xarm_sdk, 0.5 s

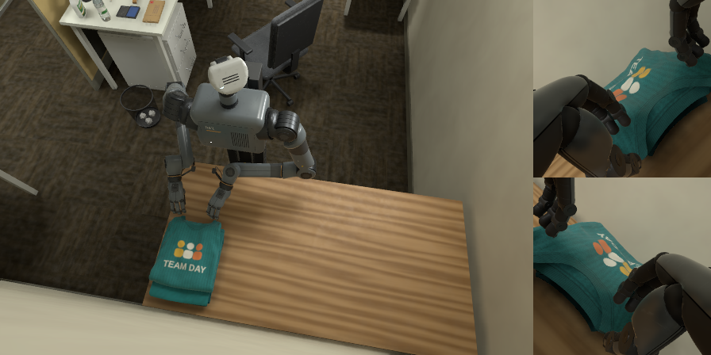R 333 -222 107, 35 9 -93, 90 23 36, 35, tips 17 21 123, 26 72 125, 6 72 124, -15 73 121. L 331 -65 113, 35 -11 -93, -89 26 -37, 34, tips 17 -22 123, 26 -72 124, 6 -73 124, -15 -72 121. Base. Camera 763 263 1557, -41 -7 -91, -16 99 0
right.set_servo_cartesian([333.4, -222.0, 107.1, 158.9, -0.1, 104.3])
right.set_gripper_position(309)
right.move_thumb(16.8, 20.9, 123.4)
right.move_index(25.8, 72.2, 125.0)
right.move_middle(5.6, 72.5, 124.4)
right.move_ring(-14.9, 72.6, 121.0)
left.set_servo_cartesian([331.3, -64.7, 112.7, -158.3, -0.4, -106.4])
left.set_gripper_position(304)
left.move_thumb(17.2, -21.6, 123.2)
left.move_index(25.8, -72.1, 124.3)
left.move_middle(5.6, -72.6, 124.4)
left.move_ring(-14.8, -72.1, 121.3)
base.move(0.0, 0.0, 0.0)

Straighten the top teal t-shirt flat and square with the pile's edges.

right.set_servo_cartesian([366.6, -230.4, 133.1, 166.9, 0.3, 104.4])
right.set_gripper_position(301)
right.move_thumb(16.7, 21.0, 123.5)
right.move_index(25.8, 72.1, 125.0)
right.move_ring(-14.9, 72.0, 121.1)
left.set_servo_cartesian([359.7, -54.9, 141.6, -165.7, -0.2, -106.1])
left.set_gripper_position(295)
left.move_thumb(17.2, -22.3, 123.2)
left.move_index(25.7, -72.0, 124.3)
left.move_middle(5.6, -72.2, 124.4)
left.move_ring(-14.9, -71.6, 121.3)
base.move(-0.2, 0.0, 0.0)
